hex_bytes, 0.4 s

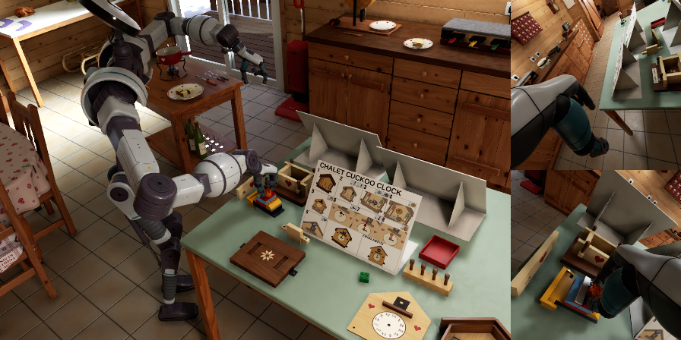R -58 1199 1544, 0 100 -2, 74 1 67, 12, tips 22 36 153, 23 81 155, 9 56 79. L -86 944 2099, 0 100 -1, -99 0 15, 46, tips 21 -12 153, 21 -104 154, 8 -54 93. Base. Camera 1295, -5 58 82, 100 9 0

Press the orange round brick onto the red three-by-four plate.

800808864800800800FFF8008008008008008008008008008008008008008008009C6800800800800800800800800800800800800
